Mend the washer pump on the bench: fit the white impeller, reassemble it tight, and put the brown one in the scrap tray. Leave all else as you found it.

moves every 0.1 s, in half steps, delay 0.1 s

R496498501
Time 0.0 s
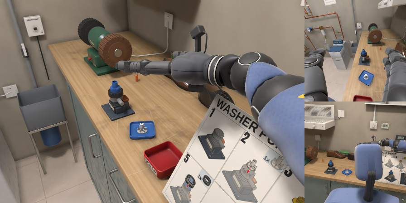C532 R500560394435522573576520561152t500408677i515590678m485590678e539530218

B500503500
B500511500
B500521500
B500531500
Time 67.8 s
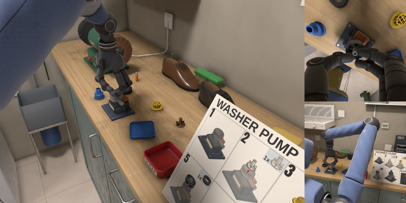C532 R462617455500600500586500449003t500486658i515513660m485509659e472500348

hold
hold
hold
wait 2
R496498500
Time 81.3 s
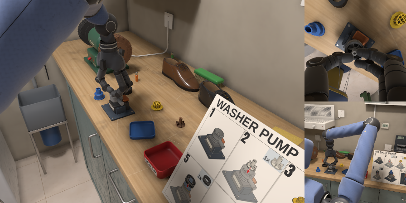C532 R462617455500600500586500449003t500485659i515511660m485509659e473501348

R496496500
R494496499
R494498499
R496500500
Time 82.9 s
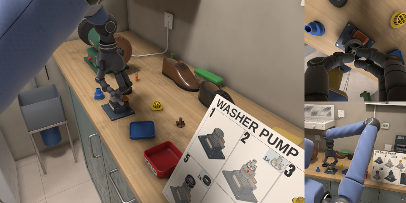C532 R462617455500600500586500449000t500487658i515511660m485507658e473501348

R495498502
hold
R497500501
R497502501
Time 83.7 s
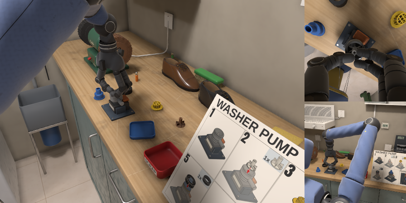C532 R462617455500600500586500449000t500487658i515512660m485507658e473501348

R497500501
hold
R497502501
R496502503
R493498505
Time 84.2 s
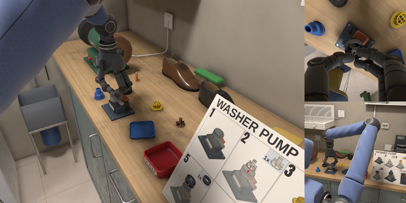C532 R462617455500600500586500449000t500487658i515511660m485507658e473501348

R494498504
R497498501
R497500501
R497502501i500494497
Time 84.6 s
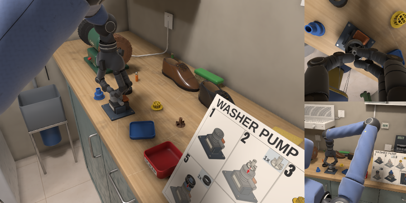C532 R462617455500600500586500449000t500487658i515511660m485507658e473501348

hold
R495500502
R496498504
hold
R498498504
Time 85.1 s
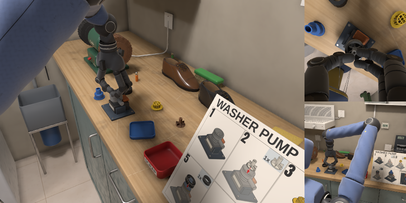C532 R462617455500600500586500449000t500487658i515511660m485507658e473501348

hold
hold
R497498501
hold
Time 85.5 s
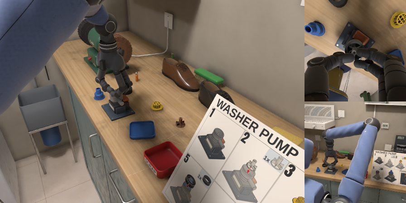C532 R462617455500600500586500449000t500487658i515511660m485507658e473501348

hold
hold
hold
R497498501
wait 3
Ri500497498
Rt500501500i500499500
Rt500499500i500501500m500501500
Rt500497500i500502500m500503500
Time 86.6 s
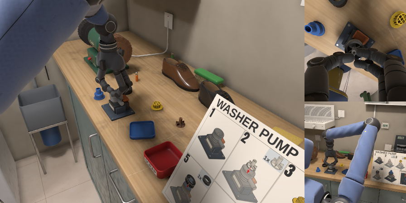C532 R462617455500600500586500449000t500487658i515512660m485507658e473501348

Rt500496500i500504500m500504500
Rt500494500i500505499m500508500
Rt500493501i500506500m500509501
Rt500493501
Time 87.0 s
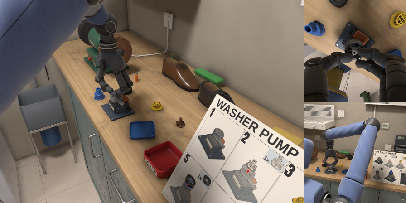C532 R462617455500600500586500449012t500481658i515517659m485514659e473501348

Rm500504501
Rt500496500m500502501
hold
hold
Rt500500501
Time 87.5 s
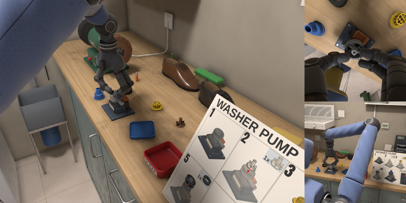C532 R462617455500600500586500449020t500476659i515519660m485519660e473501348

hold
Rt500503500i500499500m500499500
R497492501
R499476502t500499500i500503500m500503500
R509460504t500494500i500508500m500508500
R537456507498506499500t500492500i500511500m500511500
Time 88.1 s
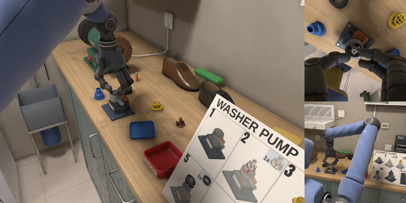C532 R463612455500600500586500449023t500476659i515521660m485521660e472499347

R567468509498510499500
R589490511499512497500t500496500
R598508511497514496500
R599514511497516496500t500499500
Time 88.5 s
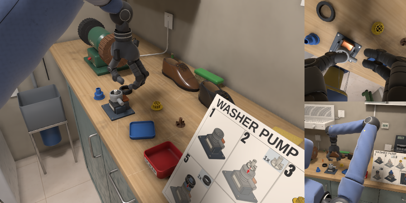C532 R481610457501600499581499441038t500469658i515529660m485529660e472501349

R596520514498514495500e510522530
R587534510498512495500e513528531
R570546508500510496500e522534529
R542548505500508496500
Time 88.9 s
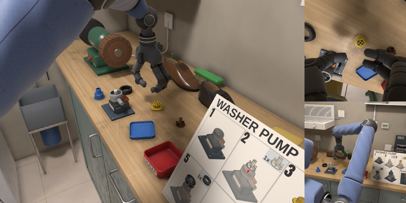C532 R500617460502600497575497434038t500469658i515530660m485529660e475506355

R516540504
R500520500
hold
R496498500
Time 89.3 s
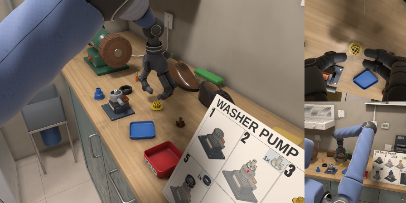C532 R502622460503600497574496433038t500469658i515530660m485529660e477509356

R497500501500500500500
R499504502
R497520501
R496536500
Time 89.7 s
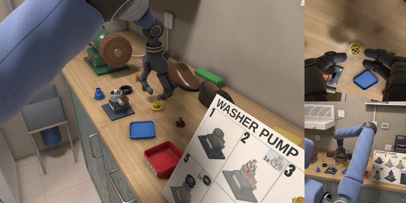C532 R502624460503600497574496433038t500469658i515530660m485529660e478510357

R497542501
R497538501
R496532500
R497522501
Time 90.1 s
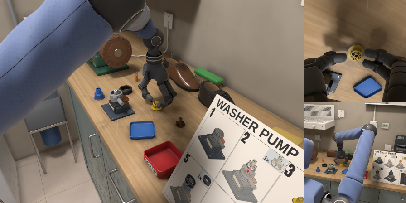C532 R502633460503600497574496433038t500469658i515530660m485529660e481515358

R497510501
hold
hold
R497494501t500502500i500498500m500498500
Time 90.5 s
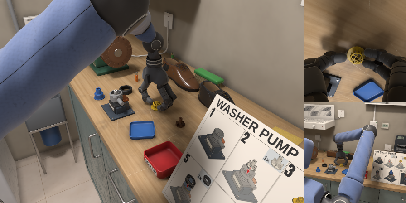C532 R502635460503600497574496433038t500469658i515530660m485529660e482516358

R497494501t500511500i500490500m500490500
Rt500512500i500488500m500488500
Rt500501499i500499499m500499499
Rt500500499i500500499m500500499
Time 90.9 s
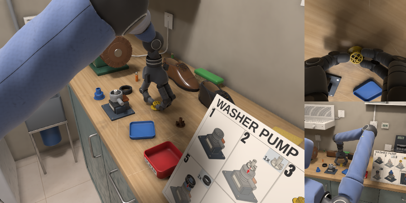C532 R502634460503600497574496433023t500477659i515522660m485522661e482515358

Rt500503497i500499498m500499498
Ri500497499m500497499
Rt500504499i500496499m500496499
Ri500496499m500496499
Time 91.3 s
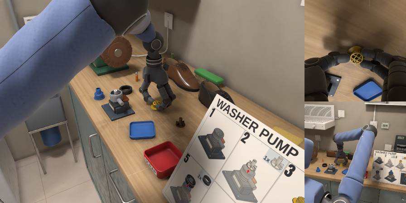C532 R502635460503600497574496433023t500477657i515523659m485522659e482515358

Rt500504499
Ri500496499
Rm500496499
hold
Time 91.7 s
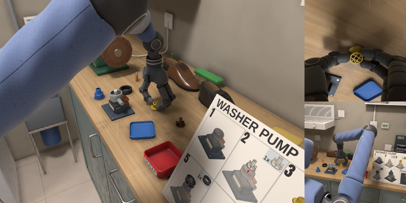C532 R502635460503600497574496433022t500477658i515522659m485522660e482515358

R497494501
R497484501
R497472501
R497450501
